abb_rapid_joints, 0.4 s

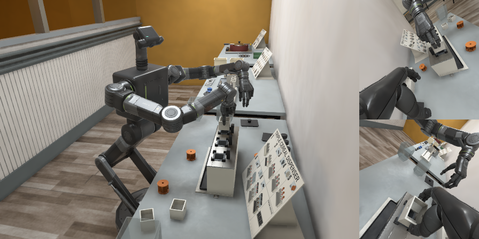R joints 80 -2 -67 69 94 -80 -44, 440 159 229, 0 0 -100, -35 94 0, 63, tips 15 8 124, 23 86 125, 6 86 125, -10 43 56, -22 42 50. L joints 43 77 -24 98 105 -76 -36, 438 403 252, 0 -2 -100, -64 77 -1, 79, tips 15 0 124, 23 -94 126, 6 -94 126, -9 -40 67, -22 -39 60. Torso joints 259. Base. Camera 1033 -1081 831, -54 74 -40, 82 57 -4
T_ROB_R: MoveAbsJ [80.1,-2.1,-66.6,69.0,93.8,-79.7,-44.3], vmax, fine, tool0;
T_ROB_R: g_MoveTo 63.2;
T_ROB_R: Set_thumb [14.8,8.1,124.4];
T_ROB_R: Set_index [23.1,86.2,125.4];
T_ROB_R: Set_middle [6.2,86.4,125.2];
T_ROB_R: Set_ring [-10.4,42.6,55.9];
T_ROB_R: Set_little [-22.0,41.8,50.5];
T_ROB_L: MoveAbsJ [42.5,77.4,-24.2,97.8,104.7,-75.8,-36.2], vmax, fine, tool0;
T_ROB_L: g_MoveTo 79.4;
T_ROB_L: Set_thumb [15.2,0.5,124.2];
T_ROB_L: Set_index [23.2,-93.6,125.6];
T_ROB_L: Set_middle [6.2,-94.3,125.6];
T_ROB_L: Set_ring [-9.5,-40.0,66.5];
T_ROB_L: Set_little [-21.6,-39.1,59.9];
Set_torso [259.1];
Set_base [0.0,0.0,0.0];

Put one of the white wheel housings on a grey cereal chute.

T_ROB_R: MoveAbsJ [81.5,-1.5,-70.1,68.5,96.7,-77.0,-45.1], vmax, fine, tool0;
T_ROB_R: g_MoveTo 48.2;
T_ROB_R: Set_thumb [15.7,22.7,123.3];
T_ROB_R: Set_index [23.1,78.8,125.3];
T_ROB_R: Set_middle [6.1,79.0,124.3];
T_ROB_R: Set_ring [-10.6,42.8,55.7];
T_ROB_R: Set_little [-21.2,40.9,50.9];
T_ROB_L: MoveAbsJ [42.4,77.4,-24.2,97.8,104.7,-75.7,-36.2], vmax, fine, tool0;
T_ROB_L: g_MoveTo 79.6;
T_ROB_L: Set_thumb [14.9,0.7,124.2];
T_ROB_L: Set_index [23.1,-93.8,125.6];
T_ROB_L: Set_middle [6.1,-94.5,125.6];
T_ROB_L: Set_ring [-9.5,-39.9,66.5];
T_ROB_L: Set_little [-21.3,-39.2,59.2];
